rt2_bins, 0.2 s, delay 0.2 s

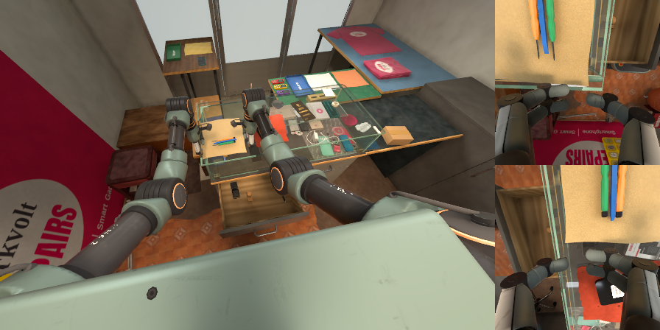R 624 -115 380, 0 8 -100, 100 0 0, 22, tips 0 -20 130, 12 19 131, -12 19 131. L 625 108 381, 0 -7 -100, -100 0 0, 21, tips 0 20 129, 12 -19 131, -12 -19 131. Base. Camera 124 -17 997, 51 -10 -85, -19 -98 0

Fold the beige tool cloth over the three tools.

0 129 136 117 127 125 128 210 128 128 128 128 128 128 128 128 128 129 121 117 127 125 128 212 128 128 128 128 128 128 128 128 128 128 128 128
